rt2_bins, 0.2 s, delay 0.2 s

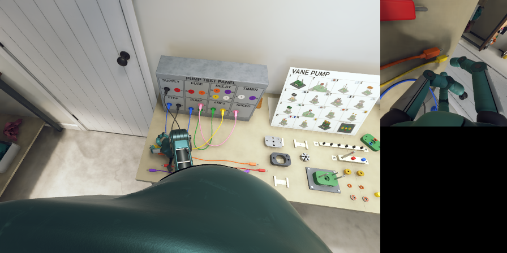R 380 279 880, 13 75 -65, 11 64 76, 35, tips 0 30 106, 21 12 152, -21 12 153. Base. Head 18 61. Camera 93 21 1688, 47 16 -87, 32 -95 0

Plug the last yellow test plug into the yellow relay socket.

0 128 128 121 128 128 128 195 128 128 128 128 128 128 128 128 128 128 128 128 128 128
